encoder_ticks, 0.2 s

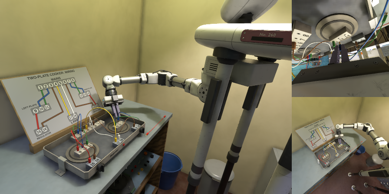R joints 4 86 -94 82 131 -95 -101, 550 356 91, -71 1 -71, -1 -100 0, 7. Torso joints 673. Base. Camera -227 710 539, 77 -53 -35, -54 -84 9
2095,3029,982,2982,3538,970,904,7,673,0,0,2048

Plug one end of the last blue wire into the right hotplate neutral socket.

2095,3024,980,2986,3532,975,904,0,673,0,0,2048
